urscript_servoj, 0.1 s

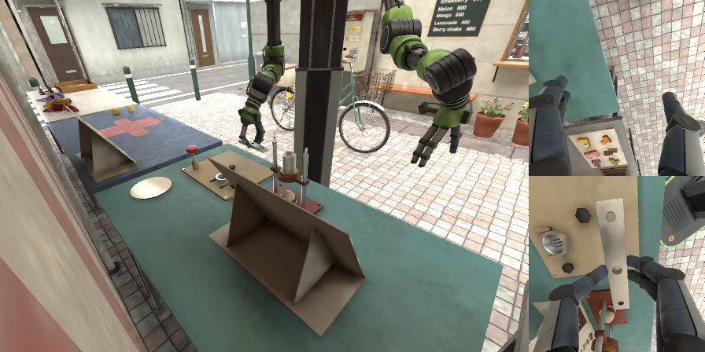R joints 0 -14 106 -27 -62 -135, 432 -262 943, 0 0 -100, -78 62 0, 23, tips 0 -20 145, 12 20 147, -12 20 146. L joints 4 42 45 -35 -107 -64, 660 324 1032, 0 0 -100, -58 82 0, 126, tips 0 75 145, 12 -74 147, -12 -74 147. Torso joints 821. Base. Camera 1359 -35 1358, -84 -17 -52, -17 98 -4
servoj([-0.0070, -0.2361, 1.8511, -0.4712, -1.0798, -2.3505]) # right
rq_move(209) # right
set_thumb([0.000, -0.020, 0.145]) # right
set_index([0.012, 0.020, 0.147]) # right
set_middle([-0.012, 0.020, 0.146]) # right
servoj([0.0742, 0.7400, 0.7805, -0.6119, -1.8679, -1.1098]) # left
rq_move(0) # left
set_thumb([0.000, 0.075, 0.145]) # left
set_index([0.012, -0.074, 0.147]) # left
set_middle([-0.012, -0.074, 0.147]) # left
set_torso([0.821])
set_base([0.000, 0.000, 0.0000])

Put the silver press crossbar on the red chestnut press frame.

servoj([-0.1246, -0.1187, 1.9068, -0.4886, -1.2915, -2.3376]) # right
rq_move(239) # right
set_thumb([0.000, -0.006, 0.140]) # right
set_index([0.012, 0.008, 0.143]) # right
set_middle([-0.012, 0.009, 0.143]) # right
servoj([0.0745, 0.7394, 0.7816, -0.6116, -1.8680, -1.1104]) # left
set_base([0.000, 0.000, 0.0001])
